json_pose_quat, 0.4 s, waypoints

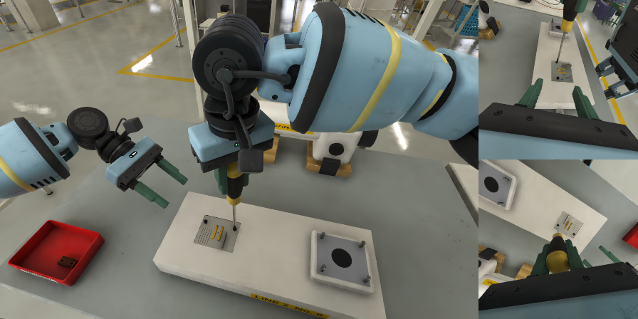R 408 43 228, 1 1 -100, -55 83 0, 29. L 446 182 137, -27 -81 -52, -95 31 1, 59. Base. Head 6 45. Camera 164 8 526, 71 7 -70, 10 -99 0
{"right": {"position": [0.408, 0.043, 0.228], "rotation": [0.003, -0.287, 0.958, 0.002], "gripper": 0.029}, "left": {"position": [0.446, 0.182, 0.137], "rotation": [0.398, 0.514, -0.706, 0.281], "gripper": 0.059}, "base": [0.000, 0.000, 0.000], "head": [0.100, 0.778]}

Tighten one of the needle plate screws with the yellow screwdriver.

{"right": {"position": [0.408, 0.043, 0.222], "rotation": [0.003, -0.284, 0.959, 0.001], "gripper": 0.000}}
